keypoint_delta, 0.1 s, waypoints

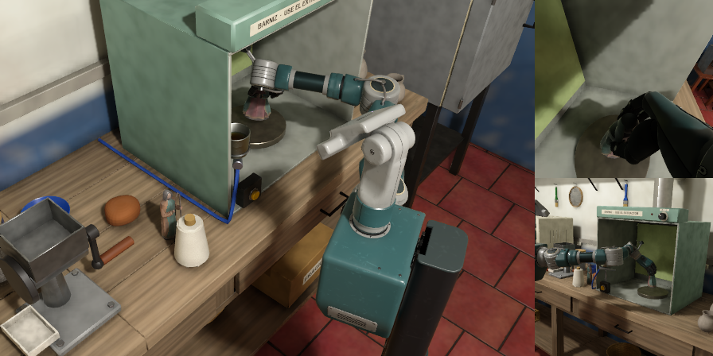R 20 1011 1532, -39 83 39, 71 0 70, 38, tips 15 17 124, 23 65 125, 5 74 126, -13 73 122, -28 67 109. Camera 1183, 3 67 74, 100 -5 0

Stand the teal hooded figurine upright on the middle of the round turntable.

R501499501510500510490500489t501543485i497478491m500480491r501489497l500500500
